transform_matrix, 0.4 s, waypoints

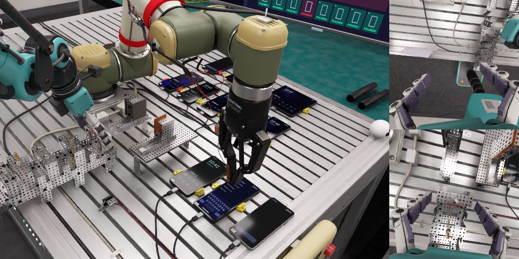R 616 160 96, 32 0 -95, 0 -100 0, 104. L 462 340 298, 0 0 -100, 31 -95 0, 116. Camera 266 -510 662, 59 55 -59, 72 -69 7
right matrix: 0.946 -0.004 0.324 0.616 -0.005 -1.000 0.003 0.160 0.324 -0.004 -0.946 0.096; gripper: 0.104
left matrix: 0.950 0.311 -0.003 0.462 0.311 -0.950 0.000 0.340 -0.003 -0.001 -1.000 0.298; gripper: 0.116

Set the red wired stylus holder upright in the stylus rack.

right matrix: 0.945 -0.001 0.326 0.595 -0.002 -1.000 0.002 0.159 0.326 -0.003 -0.945 0.144
